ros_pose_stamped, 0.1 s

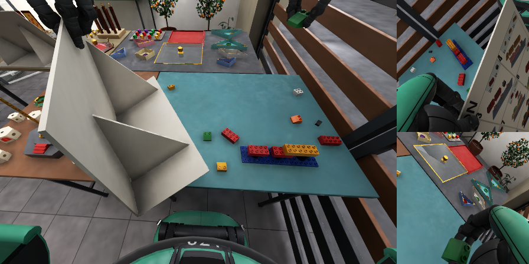R 545 -202 1132, 0 0 -100, 94 34 0, 26, tips 16 26 124, 23 66 126, 5 66 125, -10 43 56, -22 42 51. L 385 201 1150, 2 17 -99, 10 98 17, 0, tips 25 -41 124, 23 -54 127, 5 -43 120, -10 -43 56, -22 -42 51. Base. Head 3 44. Camera 162 3 1225, 57 4 -82, 5 -100 -1
right_pose: {position: {x: 0.5447, y: -0.2016, z: 1.1317}, orientation: {x: -0.575, y: -0.818, z: -0.002, w: 0.001}}
right_gripper: {position: 0.0256}
right_thumb: {thumb_x: 0.0164, thumb_y: 0.0255, thumb_z: 0.1241}
right_index: {index_x: 0.0235, index_y: 0.0663, index_z: 0.1255}
right_middle: {middle_x: 0.0053, middle_y: 0.0660, middle_z: 0.1249}
right_ring: {ring_x: -0.0100, ring_y: 0.0433, ring_z: 0.0556}
right_little: {little_x: -0.0219, little_y: 0.0416, little_z: 0.0507}
left_pose: {position: {x: 0.3853, y: 0.2007, z: 1.1505}, orientation: {x: 0.053, y: 0.995, z: 0.085, w: 0.007}}
left_gripper: {position: 0.0000}
left_thumb: {thumb_x: 0.0249, thumb_y: -0.0409, thumb_z: 0.1240}
left_index: {index_x: 0.0235, index_y: -0.0537, index_z: 0.1267}
left_middle: {middle_x: 0.0055, middle_y: -0.0427, middle_z: 0.1199}
left_ring: {ring_x: -0.0105, ring_y: -0.0434, ring_z: 0.0557}
left_little: {little_x: -0.0220, little_y: -0.0415, little_z: 0.0512}
base: {forward: 0.0000, left: 0.0000, turn_left: 0.000}
head: {pan: 0.052, tilt: 0.768}

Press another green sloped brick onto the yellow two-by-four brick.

right_pose: {position: {x: 0.5447, y: -0.2008, z: 1.1318}, orientation: {x: -0.575, y: -0.818, z: -0.001, w: 0.001}}
right_gripper: {position: 0.0107}
right_thumb: {thumb_x: 0.0185, thumb_y: 0.0535, thumb_z: 0.1141}
right_index: {index_x: 0.0217, index_y: 0.0512, index_z: 0.1212}
right_middle: {middle_x: 0.0049, middle_y: 0.0523, middle_z: 0.1191}
right_ring: {ring_x: -0.0101, ring_y: 0.0436, ring_z: 0.0555}
right_little: {little_x: -0.0211, little_y: 0.0408, little_z: 0.0514}
left_pose: {position: {x: 0.3798, y: 0.2135, z: 1.1511}, orientation: {x: 0.040, y: 0.996, z: 0.085, w: 0.002}}
left_thumb: {thumb_x: 0.0080, thumb_y: -0.0670, thumb_z: 0.1107}
left_index: {index_x: 0.0208, index_y: -0.0402, index_z: 0.1215}
left_middle: {middle_x: 0.0041, middle_y: -0.0338, middle_z: 0.1132}
left_ring: {ring_x: -0.0103, ring_y: -0.0429, ring_z: 0.0558}
left_little: {little_x: -0.0212, little_y: -0.0406, little_z: 0.0520}
base: {forward: -0.0005, left: -0.0010, turn_left: -0.024}
